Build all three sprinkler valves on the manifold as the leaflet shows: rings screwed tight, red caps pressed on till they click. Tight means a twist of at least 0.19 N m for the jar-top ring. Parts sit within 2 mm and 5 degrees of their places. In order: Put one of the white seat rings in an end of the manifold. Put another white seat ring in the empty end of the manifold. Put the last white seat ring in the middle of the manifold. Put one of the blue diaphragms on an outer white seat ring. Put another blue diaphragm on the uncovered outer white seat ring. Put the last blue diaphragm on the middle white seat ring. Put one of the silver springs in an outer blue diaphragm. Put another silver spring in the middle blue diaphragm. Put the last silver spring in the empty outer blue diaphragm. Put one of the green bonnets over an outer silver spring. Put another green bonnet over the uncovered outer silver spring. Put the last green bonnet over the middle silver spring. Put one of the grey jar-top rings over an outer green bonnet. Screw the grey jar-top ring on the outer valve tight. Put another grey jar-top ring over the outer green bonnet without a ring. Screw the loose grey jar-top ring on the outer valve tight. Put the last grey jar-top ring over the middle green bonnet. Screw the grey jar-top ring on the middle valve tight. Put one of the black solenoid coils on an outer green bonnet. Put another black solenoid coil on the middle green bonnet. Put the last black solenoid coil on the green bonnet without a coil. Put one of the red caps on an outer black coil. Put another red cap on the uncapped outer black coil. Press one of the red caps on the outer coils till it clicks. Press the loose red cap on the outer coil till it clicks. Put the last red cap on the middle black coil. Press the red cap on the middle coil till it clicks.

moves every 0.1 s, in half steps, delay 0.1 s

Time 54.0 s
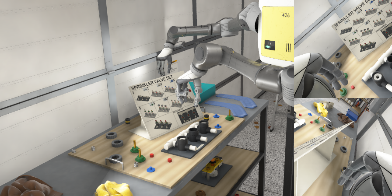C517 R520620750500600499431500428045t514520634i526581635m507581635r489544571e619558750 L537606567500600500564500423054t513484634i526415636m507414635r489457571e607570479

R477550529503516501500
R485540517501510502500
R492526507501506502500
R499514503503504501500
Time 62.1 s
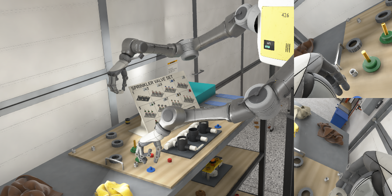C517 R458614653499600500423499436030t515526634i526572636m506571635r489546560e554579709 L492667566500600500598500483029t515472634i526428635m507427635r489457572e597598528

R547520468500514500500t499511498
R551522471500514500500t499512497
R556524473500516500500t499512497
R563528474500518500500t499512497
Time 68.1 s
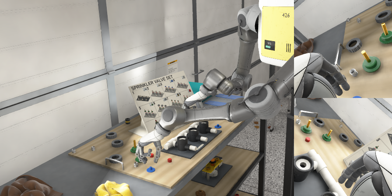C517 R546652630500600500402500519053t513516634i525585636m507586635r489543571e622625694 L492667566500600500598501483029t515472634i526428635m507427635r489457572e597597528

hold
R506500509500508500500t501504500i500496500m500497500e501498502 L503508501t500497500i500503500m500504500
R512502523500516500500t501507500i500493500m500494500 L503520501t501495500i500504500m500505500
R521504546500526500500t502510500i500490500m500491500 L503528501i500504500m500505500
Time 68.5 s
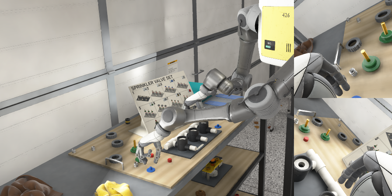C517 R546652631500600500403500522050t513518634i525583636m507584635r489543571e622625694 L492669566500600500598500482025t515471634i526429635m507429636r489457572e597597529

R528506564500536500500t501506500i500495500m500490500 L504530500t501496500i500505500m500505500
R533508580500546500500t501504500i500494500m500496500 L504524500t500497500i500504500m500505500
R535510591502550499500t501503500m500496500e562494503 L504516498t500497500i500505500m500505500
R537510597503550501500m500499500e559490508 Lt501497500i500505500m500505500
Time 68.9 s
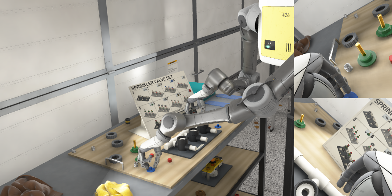C517 R552653646500600499412501548033t514526634i525575636m507575635r489543571e633624695 L492675566500600500598500483014t516466634i526435635m507435636r489457572e597598533

R538510599503550501500t500507498i500496499m500496499r500501497e561486505 L502500499t501497500i500505500m500505500
R541510600502548499500t500501500i501500500m500499500r500500501e560484504 Lt501497501i500505500m500506500
R543510599502546499500i500501500r500500501e558482504 Lt501497501i500505500m500506500
R546510596503542501500m500501501e557480507 Lt500501500i500506500m500502500
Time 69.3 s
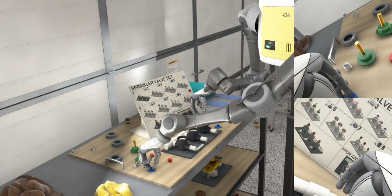C517 R559656666500600499434501575026t515530634i526572635m507572635r489543570e647620696 L492675566500600500598501482006t516463635i526440636m507441636r489457572e596598534

R546512591503538501500 Lt500496498i499502499m500502498r500500499
R546512587503532501500 Lt501491497i499502498m500504497r500500497
R549514582502526499500 Lt501491497i499500498m500502498
R551514577502520499500e552466516 Lt501494498r500500497
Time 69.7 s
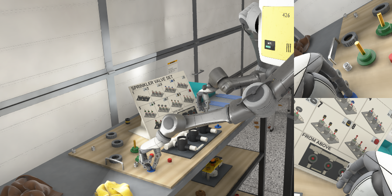C517 R569659685500600499455500589029t515528634i525573635m507573635r489543571e659615698 L492675566500600500598500483003t517462634i526441635m507443635r489457570e596598534

R552514569503518501500e551462518 Lt500495499r500500497
R554516564503514501500 L505488502t500496499i499503499r500500497
R559520560502510499500 L509480507t500496499r500499497
R560520551 L522472521500502500500e507504475
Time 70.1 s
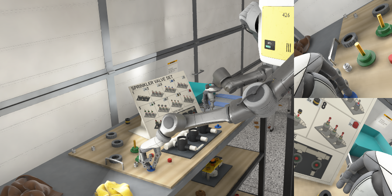C517 R578662698500600500465500594029t515528634i525573635m507573635r489543571e671607701 L492675566500600500598501483004t517461634i526441635m507442635r489457566e597598533

R555518540501502502500 L536466541500506500500
R544516528 L550458559500508500500t500495498r500499499
R530512516e520478507 L561454575499510498500t500494498m500503499r500499498
R516506507e507490506 L567454580499512498500t500493498i499504499
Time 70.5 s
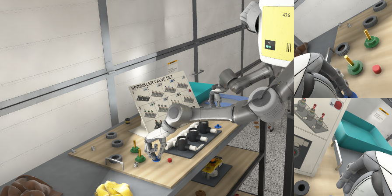C517 R589666708500600500467500594029t515528634i525573635m507573635r489543571e682599702 L500667576499600500598501479004t517461634i525441635m507442635r489455564e600601528

L569454584502512499500t500493498r500499498
L568456582502512499500t500494498m500504498
L567458580499512498500t500494499
R502498499 L560464573499510498500t500494499r500500499e504506516
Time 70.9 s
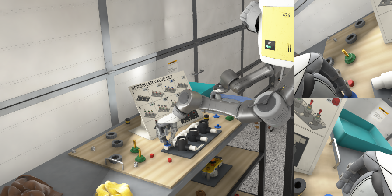C517 R590667708500600500467500595029t515528634i525573635m507573635r489543571e683598703 L512659591499600500596501472003t517461634i525441635m507442635r489454562e605605527

L552470563t500493498i500503499m499503499e502504514
L538482545501504497500t500493498e502504514
L525492529501504497500t500493498
L513496512t500494498
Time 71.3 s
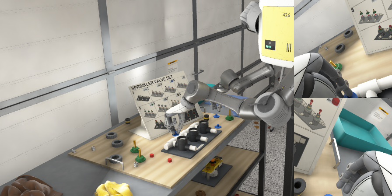C517 R590667708500600500467500594029t515528634i525573635m507573635r489543571e683598703 L523653605500600500594500467003t517461634i526441635m506442635r489454561e606607530

Lt499496499i499502499m500502499r500500501
Lt499496499
Lt499496499r500501502
R502500499t500502500i500498500m500498500 L504500500t499496499
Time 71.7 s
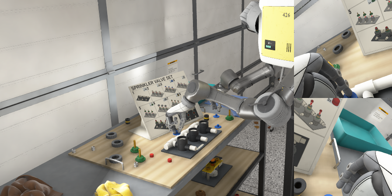C517 R590667708500600500467500594029t515528634i525573635m507573635r489543571e683598703 L524653606500600500594500466003t517461634i526441635m506442635r489454562e606607531

R502510499t501505500i500495500m500495500 L514504503t499496498
R500520500t501505500m500495500 L524508505t499496498
R502528499t501505500i500495500m500495500 L528512506t499496498
R502530499t501504500i500495500m500495500 L526516506t499495499
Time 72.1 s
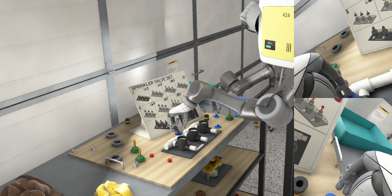C517 R590670708500600500467500594019t516533634i525568635m507568635r489543571e682598702 L527654607500600500594500466004t517461634i525441635m506443635r489455563e608608531

R503524497t501504500i500495500m500495500 L519518503t499495499
R504516498t501504500i500495500m500494500 L512518502t499495499
R502508499t501504500i500495500m500494500 L506516500t499496499
R502502499500500500500t501504500i500494500m500494500 L504516498t499496499
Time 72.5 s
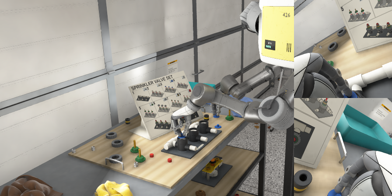C517 R590675708500600500467500594008t516538634i525562636m507562636r489543571e682600701 L530658607500600500594500466003t517461634i525441635m506443635r489455563e611611531

Rt500499500i500494500m500494500 L502514499t499496499
Rt500502499i500498499m500498499 L502514499t499495499
Rt501507498i499497498m499498498r500500498 Lt499495499
Rt501511497r500500497 L502502499t499495499
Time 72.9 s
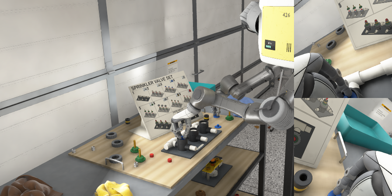C517 R590675708500600500467500594005t516537635i526558636m507557636r489543571e682600701 L530661607500600500594500466003t517461634i525441635m506443635r489455563e612612532

Rt501510498i499497499m500497499r500500497 Lt499495499
Rt501508498i499495499m500497499r500500497 Lt499495499
Rt500506498i499494498r500500497 Lt499496499
Rt500506498r500500497 Lt498496499
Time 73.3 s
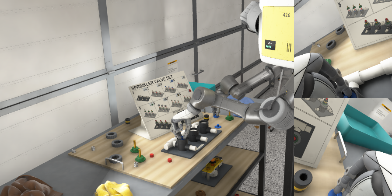C517 R590675708500600500467500594002t517540634i526560636m507558636r489544567e682600701 L530662607500600500594500466003t517461634i525441635m506443635r489455563e612612532

R501488497 Lt498495498
R500476494t500507498r500501497e499496507 Lt498495498
R495466483500504500500e494506500 Lt498494498
R489462472500508500500e487520488 Lt498495499m500501500
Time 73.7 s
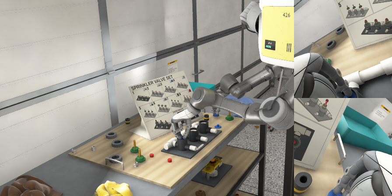C517 R590673708500600500467500594002t517540634i526559636m507557635r489544564e682600701 L530662607500600500594500466003t517461634i525441635m506443635r489455563e612612532

R477464460500510500500t500507498r500501498e474534478 L502498499t498495499
R468468453 Lt498495499
R458472444 Lt498495498
R451476438500496500500 Lt498495498
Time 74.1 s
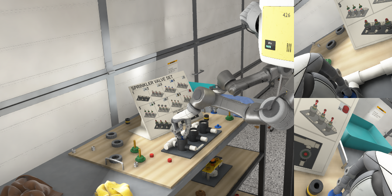C517 R584665699500600500472500596002t517540634i526559636m507557635r489545561e677606698 L530662607500600500594500466003t517461634i525441635m506443635r489455563e612612532

R444480432499488498500e436546485 Lt498495498
R442482431500480500500e432538498 Lt498495499
R443484428500470500500e437530504 Lt498495499
R447486429500464500500e442522506 Lt498495498
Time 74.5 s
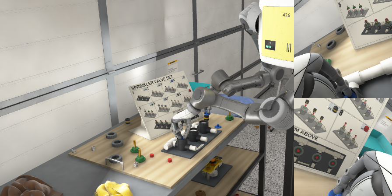C517 R573662687500600500465500594002t517540634i526559636m507557635r489545561e665615694 L530662607500600500594500466003t517461634i525441635m506443635r489455563e612612532

R455484432500460500500e449514512 Lt498494498
R463482435498458501500e454508519 Lt498495499i500502500
R472480436498456501500t500507498r500501500e460502523 Lt498495499
R479478437498454501500t500507498e463498526 Lt498495499
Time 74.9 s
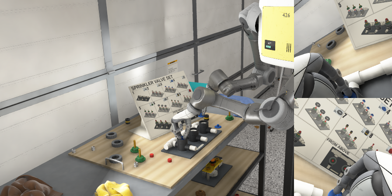C517 R562658671500600501438499578002t517540634i526559636m507557635r489545561e654619696 L530662607500600500594500466003t517461634i526441635m506443635r489455563e612612532

R485478443498456501500t500507498e468494528 Lt498495498
R496478452497462499500t500507498 Lt498495498
R501482465497472499500t500507498 Lt498495498
R504486477498480501500t500507498i498495498 Lt498495498
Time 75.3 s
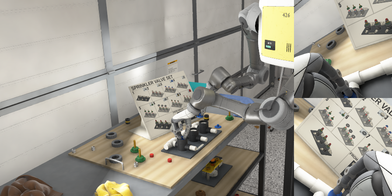C517 R559654661500600501419500559002t517540634i526559636m507557635r489546561e647618701 L530662607500600500594500466003t517462634i526441635m506443635r489455563e612612532

R504492490t500507498 Lt498495498
R505496496t500507498 Lt498495498
Rt500507498m500498499 Lt498495499
Rt500507498 Lt498495499
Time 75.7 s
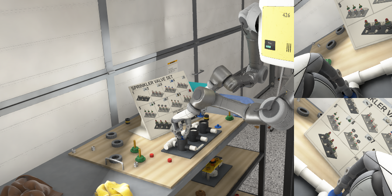C517 R560653658500600500414500552002t517540634i525560635m507557635r489546561e646617703 L530662607500600500594500466003t517462634i526441635m506443635r489455563e612612532

R503500497t500507498 Lt498496499i500501499
R506504489t500507498 Lt499499499i500501500
R511508480t500507498 Lt500500499i500499500m500499500
R514514475t500507498 Lt500501500
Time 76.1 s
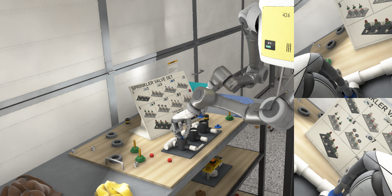C517 R560654657500600500414500552002t517540634i525560635m507557635r489546561e646618702 L530662607500600500594500466004t516463634i526442635m506443635r489455563e612612532

R514516475t499507498 Li500498500m500498500
R510518483t499507498 L502496499t500501500i500498500m500498500
R505518491t499507498e498500501 L502492499t499504500i500495500m500495500
R504516498t499507498 L502478499t499509500i500489500m500489500r500501502
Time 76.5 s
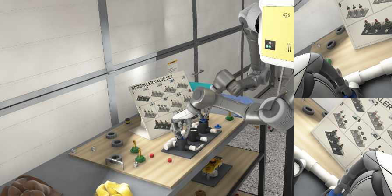C517 R562657652500600500414500552002t517540634i525560635m507557635r489546561e648619699 L530661607500600500594500466006t516463634i526440635m506442635r489455563e612612532

R504514498t499507498 L503464501500504500500t498511500i500487500m500484500r500501505
R504514498t499507498 L506446510500512500500t499507500m500489500r500501506e474478485
R504514498t499508497m500499499 L509432522500522500500i500496500r500501505
R503510501t499508498 L511422539498530501500t500499500r500500503
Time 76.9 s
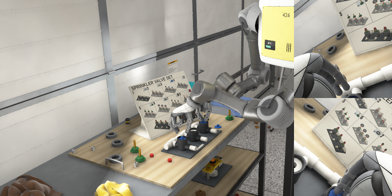C517 R562661652500600500414500552002t517539634i525559635m507557635r489546561e648619699 L530653609500600500592500461031t515474634i526427635m506427635r489456569e610610530

Rt499508498 L516418554500536500500t500498500r500500502
Rt499507498 L517426558500534500500m500501500
Rt499507498 L514440550500528500500
Rt499507498 L511460539502518499500
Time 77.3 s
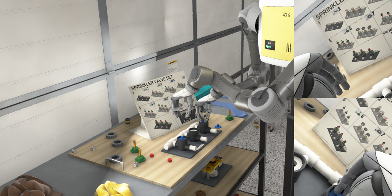C517 R562661652500600500414500552002t517540634i525560635m507557635r489546561e648618699 L532639618499600500582500442029t515472634i526427635m506427635r489456571e601602530

Rt499507498 L509476527501512497500
Rt499507498m500499500 L507490512
Rt499507498 L503496503500502500500
Rt499507498
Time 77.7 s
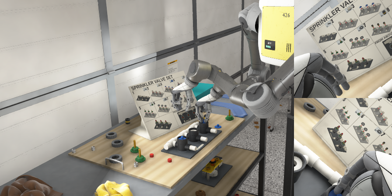C517 R562661652500600500414500552002t517540634i525560635m507557635r489546561e648619699 L534634624500600500575500434029t515472634i526427635m506427635r489457571e597598533

Rt498507497
Rt499505499i499496499 L504498498
R502500499500498500500t500502500i500499500
Rt500500501i500501500m500501500
Rt500499500
Rm500502500
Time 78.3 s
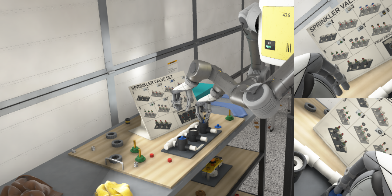C517 R562661652500600500414500551004t517539635i526561636m507557635r489546561e648618700 L534634624500600500575500434029t515472634i526427635m506427635r489457571e597598533

R502496499t500499499i500501500
R502492499t500497500i500504500m500505501
R502484499t499493500i500508500m500512501r500499503
R498476501t499491500i500511500m500515501r500499505
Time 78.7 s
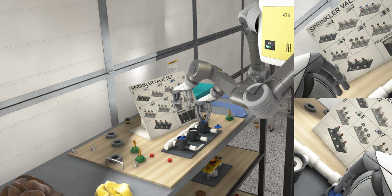C517 R562661652500600500414500551009t516536634i526563636m507561635r489546561e648618700 L534634624500600500575500434029t515472634i526427635m506427635r489457571e597598533

R481476508t498490500i500511500m500513500r500499506
R459480517500498500500t498490500i500510500m500510500r500499506
R436478528500496500500t499494500i500506500r500498505e440502522
R422472536500492500500e426496530
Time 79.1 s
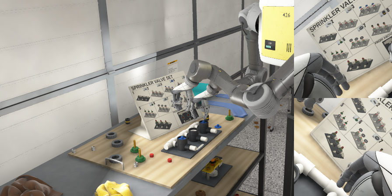C517 R556657655500600500414500550036t514524635i526577636m507577635r489544569e645619700 L534634624500600500575500434029t515472634i526427635m506427635r489457571e597598532

R418468538500490500500e425492533
R419464535501490502500r500500501e429488531
R424460531501488502500
R428456530501486502500
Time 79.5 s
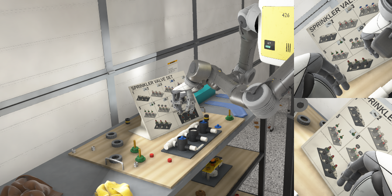C517 R541651662501600500411501545039t514523634i526578636m507578636r489543571e630618707 L534634625500600500575500434029t515472634i526427635m506427635r489457571e597598532

R431454526501486502500
R436454522501486502500
R443454515500486500500
R450454510500484500500
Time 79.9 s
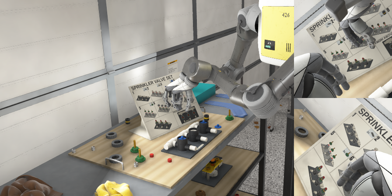C517 R524641668500600500406500534039t514523634i526578636m507578636r489543571e616614713 L534634624500600500575500434029t515472634i526427635m506427635r489457571e597598532

R454452504501484502500e445472525
R456452498501484502500
R458452491499482503500
R462452485498480501500
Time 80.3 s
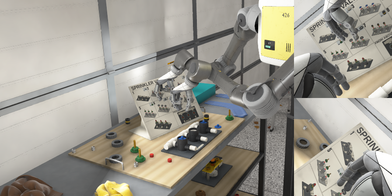C517 R515633669500600501403500525039t514523634i526578636m507578636r489543571e605608717 L534634624500600500575500434029t515472634i526427635m506427635r489457571e597599532

R468454479500480500500
R471456471500478500500
R473460461500476500500
R475460454498474501500
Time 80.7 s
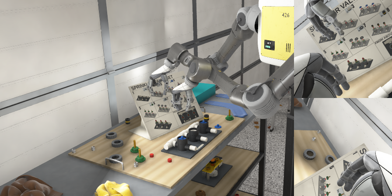C517 R506623664501600500400501507039t514523634i526578636m507578636r489543571e594604718 L534634624500600500575500434029t515472634i526427635m506427635r489457571e597599532

R478464446498472501500
R482468440498470501500
R484472435500468500500
R486476430500466500500
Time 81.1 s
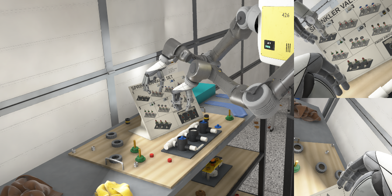C517 R501617652501600500401501487039t514523634i526578636m507578636r489543571e583600716 L534634624500600500575500434029t515472634i526427635m506427635r489457571e597599532

R486482424498466501500
R486486419498464501500
R487492415498464501500
R489494414498464501500
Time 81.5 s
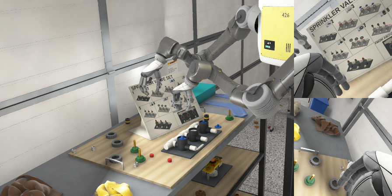C517 R498614636501600501408501462039t514523634i526578636m507578636r489543571e573597711 L534634624500600500575500434029t515472634i526427635m506427635r489457571e597599532

R490500418498466501500
R491504426498470501500
R494506444498478501500
R498506464498486501500
